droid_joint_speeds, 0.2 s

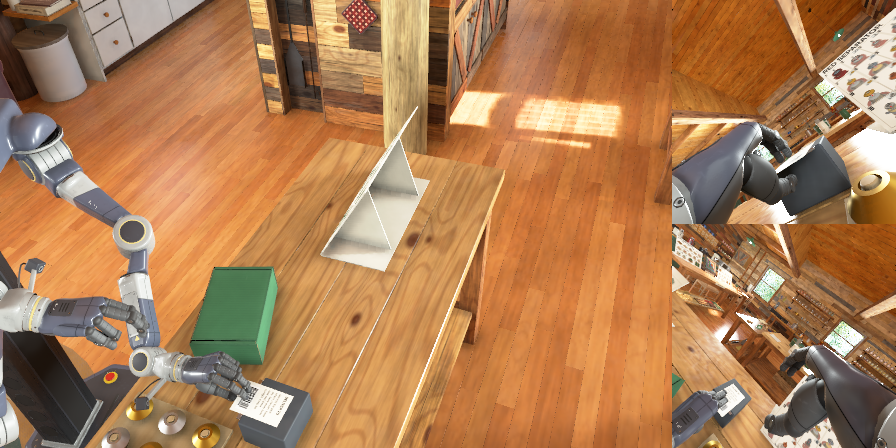R joints 46 55 -28 118 44 -90 10, 519 -255 352, 49 9 -86, 85 15 50, 66, tips 15 6 124, 24 87 125, 6 87 125, -10 40 66, -21 39 60. L joints -28 60 -100 30 -32 -64 128, 657 -182 76, 84 -11 -53, -52 7 -85, 25, tips 15 -27 124, 24 -67 125, 6 -67 125, -10 -40 66, -21 -39 60. Torso joints 566. Base. Camera 1087 -815 1169, -20 72 -66, 98 19 -9

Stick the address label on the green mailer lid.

[0.00, 0.00, 0.00, 0.00, 0.00, 0.00, 0.00, 0.31, 0.000, 0.000, 0.000, 0.000, 0.000, 0.000, 0.000, 0.000, 0.000, 0.000, 0.000, 0.000, 0.000, 0.000, 0.000, -0.02, 0.00, 0.01, -0.05, 0.00, 0.03, 0.02, 0.75, 0.000, 0.000, 0.000, 0.000, 0.000, 0.000, 0.000, 0.000, 0.000, 0.000, 0.000, 0.000, 0.000, 0.000, 0.000, 0.000, 0.000, 0.000, 0.00]
